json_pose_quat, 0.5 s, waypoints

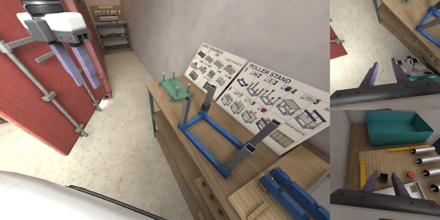R 159 -789 87, -60 -24 -77, -37 93 0, 49. L 380 340 339, 0 0 -100, 0 -100 0, 50. Base. Head 15 45. Camera 148 22 525, 68 19 -71, 27 -96 0
{"right": {"position": [0.159, -0.789, 0.087], "rotation": [0.337, 0.177, -0.923, 0.063], "gripper": 0.049}, "left": {"position": [0.380, 0.340, 0.339], "rotation": [0.002, 1.000, 0.000, 0.001], "gripper": 0.050}, "base": [0.000, 0.000, 0.000], "head": [0.270, 0.790]}

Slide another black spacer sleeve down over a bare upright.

{"right": {"position": [0.160, -0.791, 0.073], "rotation": [0.337, 0.179, -0.922, 0.063]}, "left": {"position": [0.379, 0.341, 0.339], "rotation": [0.000, 1.000, 0.000, 0.000]}, "base": [0.000, 0.000, 0.001]}
